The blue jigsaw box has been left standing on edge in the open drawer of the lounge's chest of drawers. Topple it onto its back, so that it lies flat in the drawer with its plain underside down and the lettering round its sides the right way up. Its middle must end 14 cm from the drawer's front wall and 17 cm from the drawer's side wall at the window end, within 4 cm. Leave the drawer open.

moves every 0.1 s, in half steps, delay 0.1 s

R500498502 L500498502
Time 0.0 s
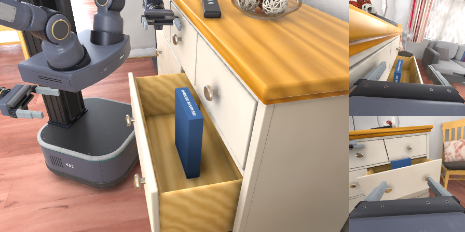C535 R404620437599507492492505400110e352538440 L490583504519507402402491480110e475512601

L491504493504502502500
L480512478511504507493
L472520458519506510500
L467524441525508514495
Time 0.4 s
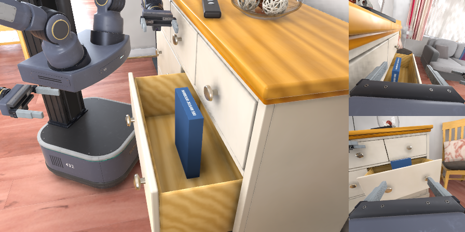C535 R404620438599507492492505400110e352538440 L486586499516515402402489482103e474511598

L468526431530506515500
L478526430531504515500
L493528426533502513500
L511532423533500509500
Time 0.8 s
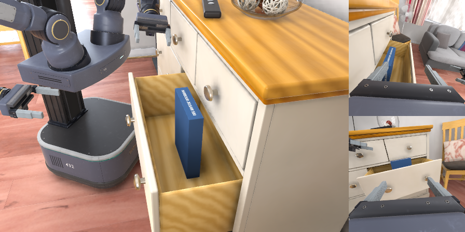C535 R404620437599507492491505400110e352538440 L482592483510539408403482482098e472510588

L524530428535496505500e492508430
L533524439534492501497e480504432
L538520448532488495500e465500427
L541522460529484489500e449496420
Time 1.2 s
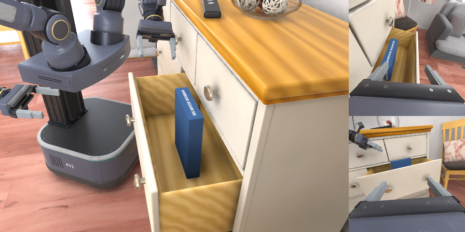C535 R404620437599507492491505400110e352538440 L488598468513561422405486473098e469512573

L537532469520482482500
L536550475512482477500
L539556484502488476500e393526381
L542554496492496479500e418540397
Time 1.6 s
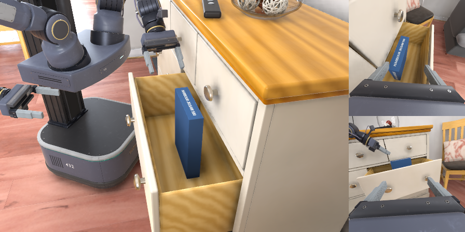C535 R404620437599507492491505400110e352538440 L496608462531565430408503462095e451514550

L535548507489502485500e457544426
L529536509491502489500e486534455
L519522506493502493500e500522476
L509508505e501510490
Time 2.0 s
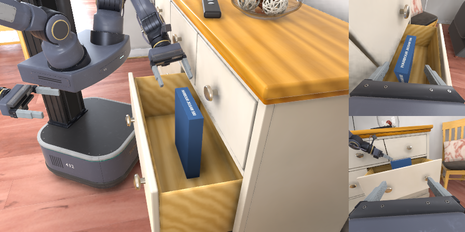C535 R404620437599507492492505400110e352538440 L502616462535557426408509463095e446521540

Le500502498
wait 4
L498498502
hold
hold
L501518486500508500500
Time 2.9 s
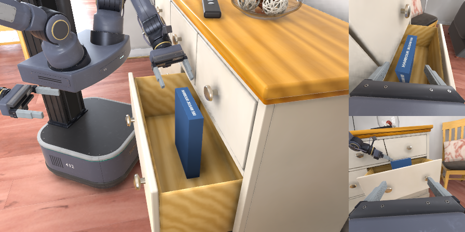C535 R404620437599507492492505400110e352538440 L502616463535557426408509463095e446522539

L503538468500514500500
L506552457500516500500
L504558453500518500460
L505550461500516500460
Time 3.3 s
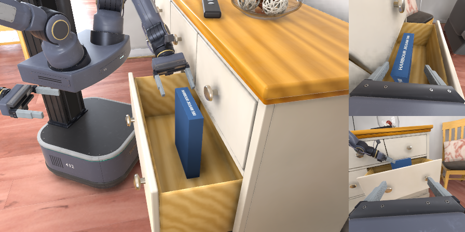C535 R404620437599507492492505400110e352538440 L503626455528557423404509472095e456531534

L503536472500514500460
L501516486
L500504496498502500460
L498498502498500500468
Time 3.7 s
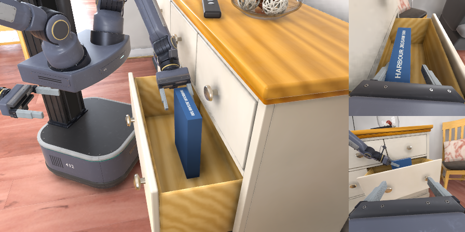C535 R404620437599507492492505400110e352538440 L503633450521557421402509480065e461537533

hold
hold
hold
hold
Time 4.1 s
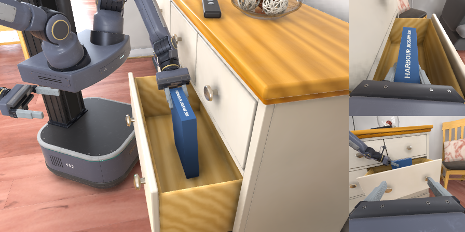C535 R404620437599507492492505400110e352538440 L503632450521557421402509480044e461537533

L501488492502500496500
L504482482503500490500
L507486465502500482500
L510494455504500474500
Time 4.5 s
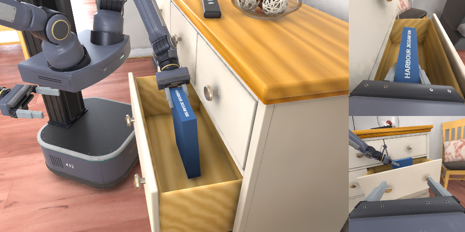C535 R404620437599507492492505400110e352538440 L504631447524557422403514480044e457538530

L510502451505500471500
L510504451503500470500
L511508449503500470500
L511510449505500471500
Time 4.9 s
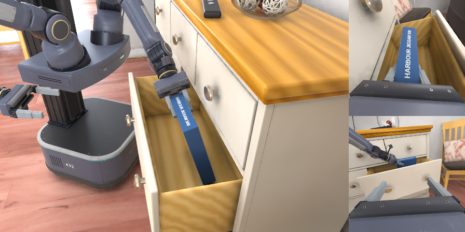C535 R404620437599507492492505400110e352538440 L506632436536554424408536481044e444549520

L512514451505500471500e444586459
L510518451503500470500e440602461
L508522453503500472500e447606473
L507526461504500476531e466598483
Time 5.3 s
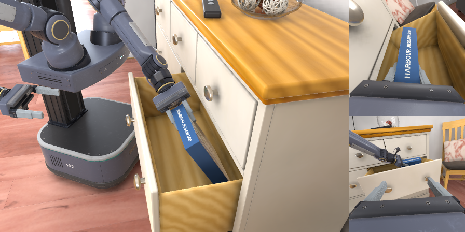C535 R404620437599507492491505400110e352538440 L509637425547548426418555483044e433568513

L505520471502500482500e483576491
L502512482501500488500e490552497
Le494528499
L500500500
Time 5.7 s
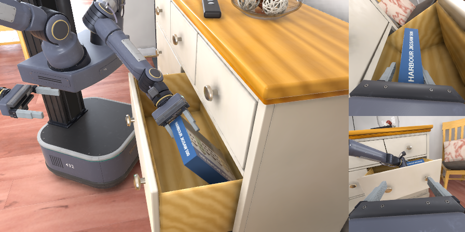C535 R404620437599507492491505400110e352538440 L509641419552544427425564485073e431579512

hold
hold
hold
hold
L494508501499500508500
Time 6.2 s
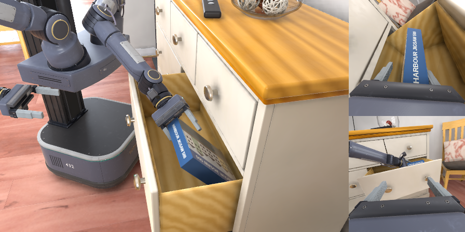C535 R404620437599507492492505400110e352538440 L509641419553544427425564485075e431580512

L488514499497500516500
L482514498494500523500
L478508496493500529500e539466507
L474500496493500533500
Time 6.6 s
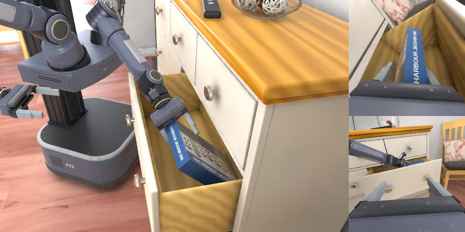C535 R404620437599507492492505400110e352538440 L506644418545549426416551482075e437574513

L476488498493502533500
L480478500493502533500
L484464499495500529500
L486438503495500516500
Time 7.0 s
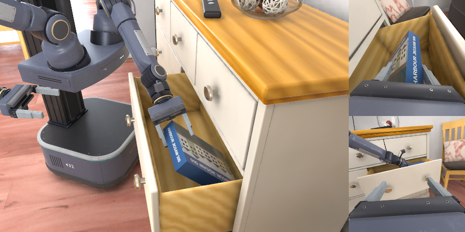C535 R404620437599507492492505400110e352538440 L502640417533555423406529481075e452562518

L487418509498502504515
L486412523502502498500
L489420537502500496535
L490440541501500494500
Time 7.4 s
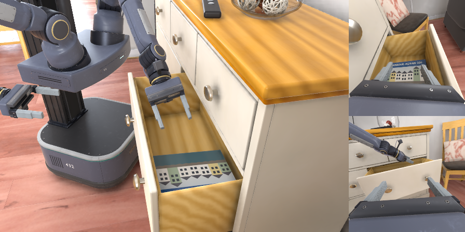C535 R404620437599507492492505400110e352538440 L499623421532555423406529481081e452545524

L491460535
L498478522
L501492510
L500498502500500498500
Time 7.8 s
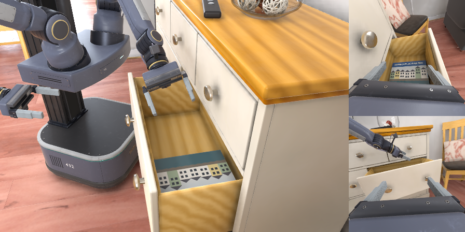C535 R404620437599507492492505400110e352538440 L499617426533555423407530481110e447539526

hold
hold
L498498502
hold
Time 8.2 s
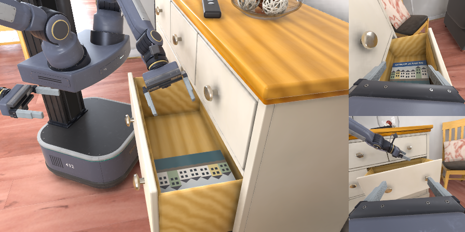C535 R404620437599507492492505400110e352538440 L499617426534554423407531481110e446539526

hold
hold
hold
hold
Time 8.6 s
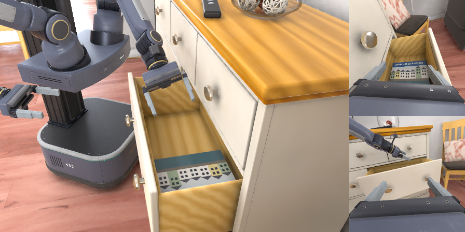C535 R404620437599507492492505400110e352538440 L498617426534554423407531481110e446539526

hold
hold
hold
hold
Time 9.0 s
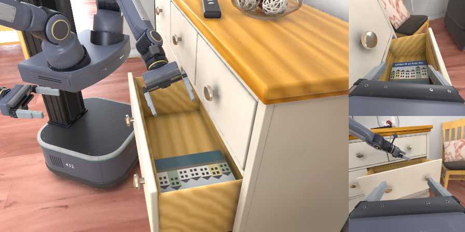C535 R404620437599507492492505400110e352538440 L498617426534554423407531481110e446539526

done
